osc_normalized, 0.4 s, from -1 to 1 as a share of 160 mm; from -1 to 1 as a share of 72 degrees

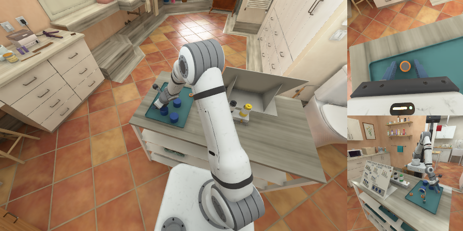R 514 438 875, 15 56 -81, 96 -27 0, 48. Camera -6 170 1551, 56 15 -81, 26 -96 0

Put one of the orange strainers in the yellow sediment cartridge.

[0.003, 0.000, -0.011, 0.000, 0.000, 0.000, 0.54]
